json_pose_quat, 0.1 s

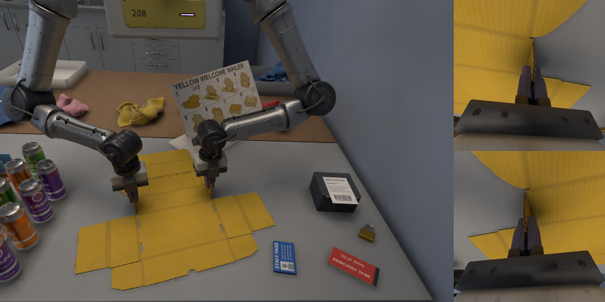R 284 -116 54, 0 1 -100, -19 98 1, 2. L 242 112 54, 0 -1 -100, -19 98 -1, 2. Base. Camera 907 42 664, -80 14 -59, 14 99 6
{"right": {"position": [0.284, -0.116, 0.054], "rotation": [0.001, -0.094, 0.996, 0.007], "gripper": 0.002}, "left": {"position": [0.242, 0.112, 0.054], "rotation": [0.000, -0.093, 0.996, -0.006], "gripper": 0.002}, "base": [0.000, 0.000, 0.000]}

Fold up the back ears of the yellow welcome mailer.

{"right": {"position": [0.285, -0.119, 0.055], "rotation": [0.001, -0.093, 0.996, 0.001], "gripper": 0.017}, "left": {"position": [0.242, 0.113, 0.055], "rotation": [-0.001, -0.094, 0.996, 0.000], "gripper": 0.017}}
